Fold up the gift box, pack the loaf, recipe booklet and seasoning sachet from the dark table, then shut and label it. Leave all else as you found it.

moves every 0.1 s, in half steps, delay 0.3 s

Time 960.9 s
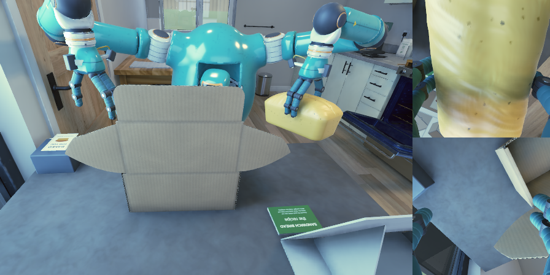C530 R430551379500600500589500455116t500433645i512566646m488566646e387513437 L570557400500600501576500565101t500562645i512444647m488443646e631509442

L388492465501442502500e407488440
L387494468500442500500e401488448
L387498468500442500500e397490454
L385496468500444500500e394490463
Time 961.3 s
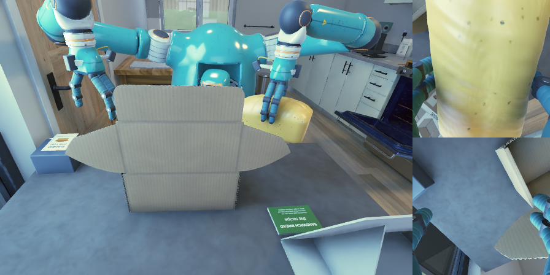C530 R430551379500600500589500455116t500433645i512566646m488566646e387513437 L543556390500600500537500593101t500561645i512444647m488443646e611507426

L386496470501452502500e392492470
L386494472499464503500e389494480
L387498474498480501500e385500487
L387496474e378500496
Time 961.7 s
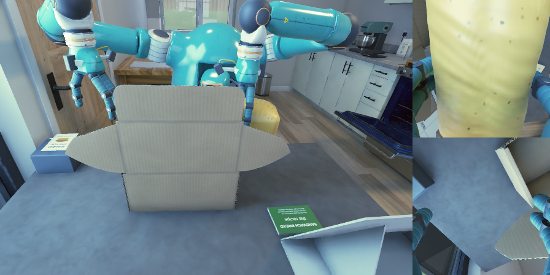C530 R430551379500600500589500455116t500433645i512566646m488566646e387513437 L521556384500600501503499600101t500561645i512444647m488443646e587505416

L384498473e371506507
L393496474e373506519
L436496487e421504517
L480496497e477500506
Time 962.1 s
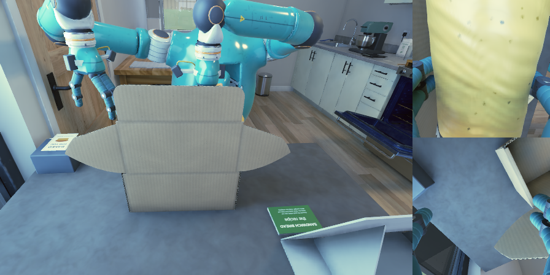C530 R430551379500600500589500455116t500433645i512566646m488566646e387513437 L496557378501600500494500600101t500561645i512444647m488443646e560506415

Le504498501
hold
hold
L500538494501500502500
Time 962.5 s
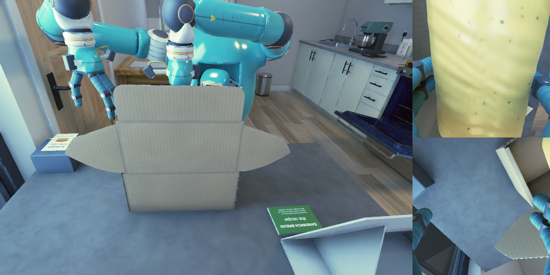C530 R430551379500600500589500455116t500433645i512566646m488566646e387513437 L487557376501600500494500600101t500561645i512444647m488443646e549507417

L500578489
L501598491
L501592496e504546492
L499594498e501544496
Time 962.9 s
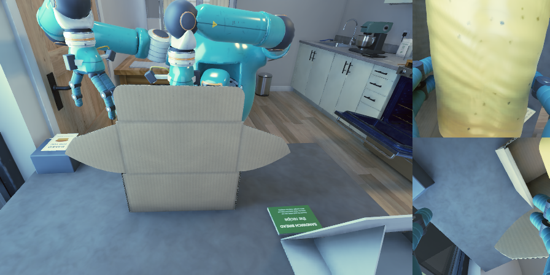C530 R430551379500600500589500455116t500433645i512566646m488566646e387513437 L487566375500600500494500600101t500561645i512444647m488443646e550512416

L500592500e499548496
L500596500e497554497
L499588498e494550500
L501564497e494536502
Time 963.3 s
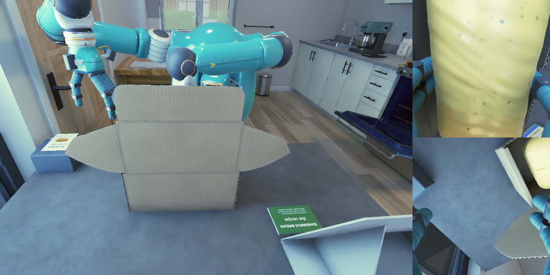C530 R430551379500600500589500455116t500433645i512566646m488566646e387513437 L487587374500600500494500600101t500561645i512444647m488443646e550523414

L500532500e498518501
L501512502
Lm500511501
hold
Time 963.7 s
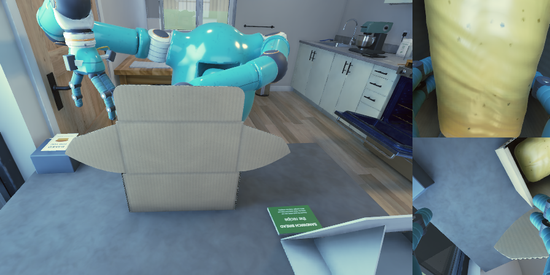C530 R430551379500600500589500455116t500433645i512566646m488566646e387513437 L487602374500600500495500600101t500561645i512444647m488443646e549531415

hold
L498502501t500487502i500510501m500510501
L498500501t500493501i500504501m500504501
L500498500t500499500i500497500m500497500
L500488500t500501500i500495500m500495500
L498450501i500496500
